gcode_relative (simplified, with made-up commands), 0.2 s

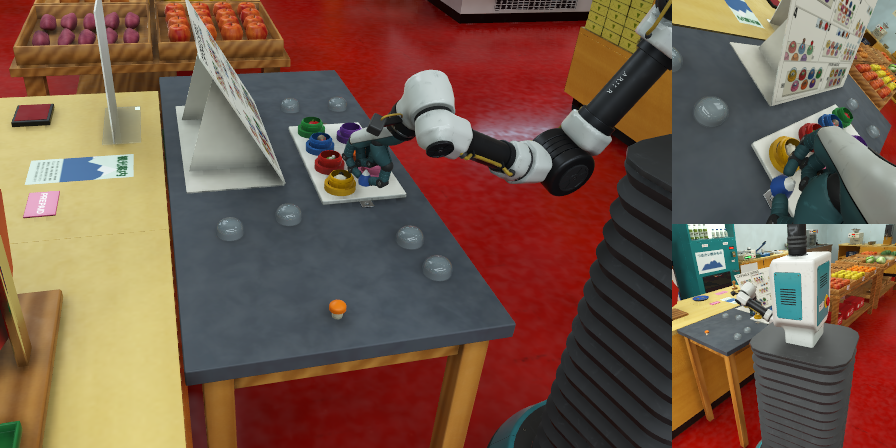R 477 -397 881, 1 0 -100, 31 -95 0, 11, tips 17 28 107, 18 64 108, 6 44 64, -10 41 57, -21 41 52. Base. Camera 1009 501 1463, -39 -74 -55, -90 44 5

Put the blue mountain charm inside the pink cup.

G91 G1 X-27.8 Y-38.1 Z0.0 A-0.3 B0.1 C1.4 S0.0
